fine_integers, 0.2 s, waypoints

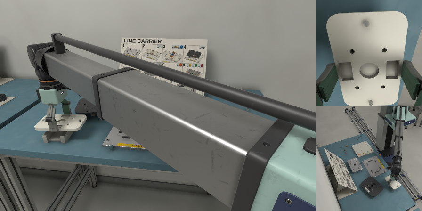R 794 -561 909, 0 0 -100, -11 99 0, 89. Base. Camera 385 -22 1279, 12 -88 -46, -99 -14 0
79427,-56086,90918,-1717,31344,71,8921,0,0,0

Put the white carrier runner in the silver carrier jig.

69854,-58169,91649,-1842,31389,101,7897,18,1,0
